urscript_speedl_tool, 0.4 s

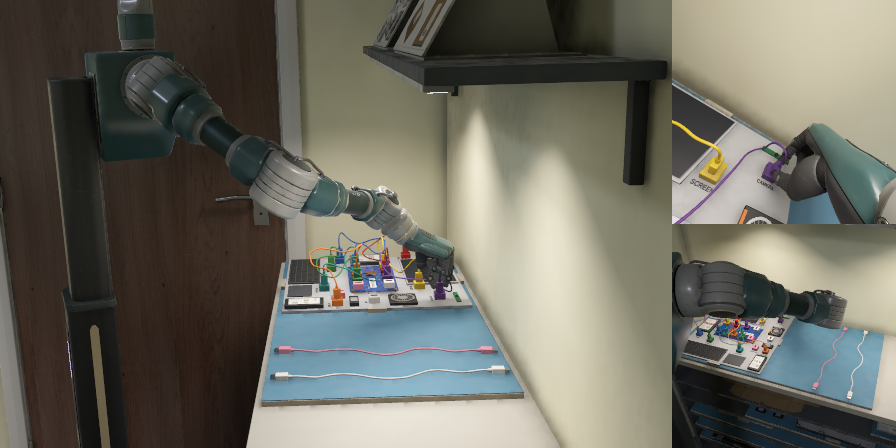R 208 535 1707, 12 99 11, 99 -13 0, 1, tips 15 37 123, 17 61 125, 7 45 62, -10 43 56, -22 42 51. Camera 593, -1 23 97, 100 3 0

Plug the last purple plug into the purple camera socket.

speedl(in_tool([0.005, 0.000, 0.005, 0.03, 0.01, -0.01]), a=5)
rq_move(255)
set_thumb([0.000, -0.002, 0.003])
set_index([0.000, 0.000, 0.000])
set_middle([0.000, 0.000, 0.000])
set_ring([0.000, 0.000, 0.000])
set_little([0.000, 0.000, 0.000])
